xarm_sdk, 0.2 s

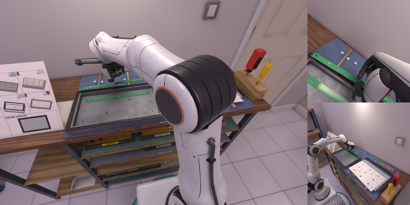R 660 244 60, -4 1 -100, 100 1 -4, 3, tips 24 49 155, 26 82 157, 9 64 89, -14 60 80, -31 59 72. Base. Head -11 46. Camera 20 141 538, 68 -14 -72, -20 -98 0
arm.set_servo_cartesian([659.7, 243.6, 60.0, -177.9, -0.4, 90.7])
arm.set_gripper_position(17)
arm.move_thumb(24.5, 48.7, 154.6)
arm.move_index(26.0, 81.8, 157.2)
arm.move_middle(9.2, 63.7, 89.4)
arm.move_ring(-14.4, 60.3, 79.7)
arm.move_little(-31.3, 59.3, 72.4)
base.move(0.0, 0.0, 0.0)
head.move(-11.5, 45.9)

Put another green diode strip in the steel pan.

arm.set_servo_cartesian([609.1, 238.6, 61.2, -174.3, -0.1, 90.6])
arm.set_gripper_position(0)
arm.move_thumb(25.4, 57.7, 150.5)
arm.move_index(27.6, 73.0, 152.8)
arm.move_middle(9.2, 63.9, 89.0)
arm.move_ring(-14.4, 61.3, 79.2)
arm.move_little(-30.7, 59.2, 72.3)
